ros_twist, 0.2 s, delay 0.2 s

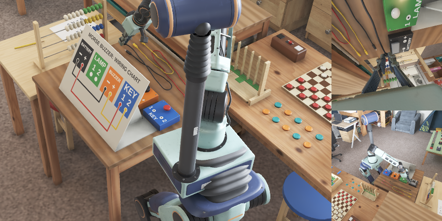R 670 14 838, 51 15 -85, -24 97 3, 11. Base. Camera -929 705 2110, 63 -36 -69, -46 -89 4

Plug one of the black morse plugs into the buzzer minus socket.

twist: {linear: {x: -0.170, y: 0.053, z: 0.004}, angular: {x: -0.26, y: 1.17, z: -0.06}}
gripper: {position: 0.000}
cmd_vel: {linear: {x: 0.000, y: 0.000}, angular: {z: 0.00}}
